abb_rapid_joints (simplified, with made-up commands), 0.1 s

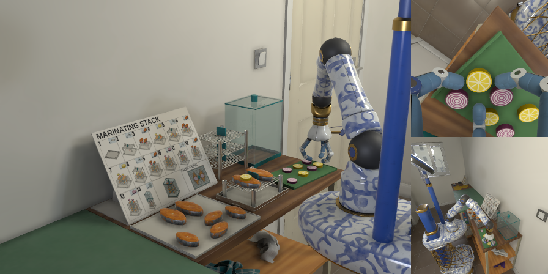R joints 33 38 -17 98 15 46 -157, 398 -343 31, -1 1 -100, -18 98 1, 44, tips 0 -30 132, 26 15 132, -27 15 132. Torso joints 501. Base. Camera -463 1278 704, 63 -71 -30, -75 -66 -1
MoveAbsJ [32.9,38.3,-17.0,98.5,14.7,46.3,-157.1], v10, fine, tool0;
g_MoveTo 44.4;
Set_thumb [0.0,-30.0,132.2];
Set_index [26.2,14.8,132.5];
Set_middle [-26.6,14.7,132.4];
Set_torso [501.1];
Set_base [0.0,0.0,0.0];

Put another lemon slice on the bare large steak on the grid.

MoveAbsJ [32.8,38.1,-17.0,98.8,14.8,45.7,-157.0], v20, fine, tool0;
g_MoveTo 44.1;
Set_index [25.7,14.1,132.4];
Set_middle [-26.7,14.8,132.3];
Set_base [0.2,0.2,0.0];
